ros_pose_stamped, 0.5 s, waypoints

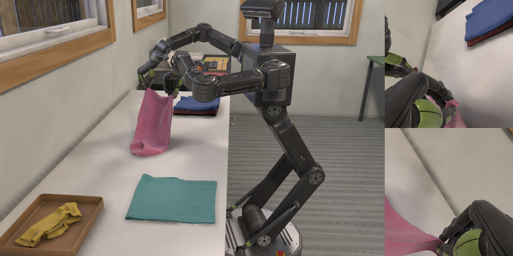R 579 -246 1054, 2 -5 -100, 97 24 1, 0, tips 18 34 124, 21 50 126, 5 43 123, -13 47 122, -28 49 109. L 435 -82 1053, 8 2 -100, -23 97 0, 0, tips 17 -50 122, 22 -66 125, 5 -64 125, -13 -59 122, -27 -62 109. Base. Camera 536 1527 1534, -10 -92 -38, -99 11 0
right_pose: {position: {x: 0.5791, y: -0.2457, z: 1.0543}, orientation: {x: 0.618, y: 0.786, z: -0.013, w: 0.022}}
right_gripper: {position: 0.0000}
right_thumb: {thumb_x: 0.0182, thumb_y: 0.0342, thumb_z: 0.1245}
right_index: {index_x: 0.0215, index_y: 0.0505, index_z: 0.1257}
right_middle: {middle_x: 0.0052, middle_y: 0.0429, middle_z: 0.1232}
right_ring: {ring_x: -0.0127, ring_y: 0.0469, ring_z: 0.1218}
right_little: {little_x: -0.0276, little_y: 0.0491, little_z: 0.1093}
left_pose: {position: {x: 0.4352, y: -0.0817, z: 1.0528}, orientation: {x: -0.114, y: 0.993, z: 0.005, w: 0.042}}
left_gripper: {position: 0.0000}
left_thumb: {thumb_x: 0.0168, thumb_y: -0.0503, thumb_z: 0.1222}
left_index: {index_x: 0.0218, index_y: -0.0661, index_z: 0.1250}
left_middle: {middle_x: 0.0046, middle_y: -0.0640, middle_z: 0.1250}
left_ring: {ring_x: -0.0130, ring_y: -0.0589, ring_z: 0.1219}
left_little: {little_x: -0.0273, little_y: -0.0616, little_z: 0.1093}
base: {forward: 0.0000, left: 0.0000, turn_left: 0.000}

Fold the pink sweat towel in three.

right_pose: {position: {x: 0.5446, y: -0.2156, z: 1.1235}, orientation: {x: 0.644, y: 0.764, z: -0.017, w: 0.020}}
right_thumb: {thumb_x: 0.0201, thumb_y: 0.0712, thumb_z: 0.1054}
right_index: {index_x: 0.0184, index_y: 0.0275, index_z: 0.1141}
right_middle: {middle_x: 0.0049, middle_y: 0.0370, middle_z: 0.1196}
right_little: {little_x: -0.0275, little_y: 0.0491, little_z: 0.1093}
left_pose: {position: {x: 0.4340, y: -0.0272, z: 1.1220}, orientation: {x: -0.079, y: 0.996, z: 0.004, w: 0.039}}
left_thumb: {thumb_x: 0.0198, thumb_y: -0.0777, thumb_z: 0.1055}
left_index: {index_x: 0.0205, index_y: -0.0463, index_z: 0.1182}
left_middle: {middle_x: 0.0042, middle_y: -0.0538, middle_z: 0.1206}
left_ring: {ring_x: -0.0129, ring_y: -0.0590, ring_z: 0.1219}
left_little: {little_x: -0.0272, little_y: -0.0617, little_z: 0.1093}
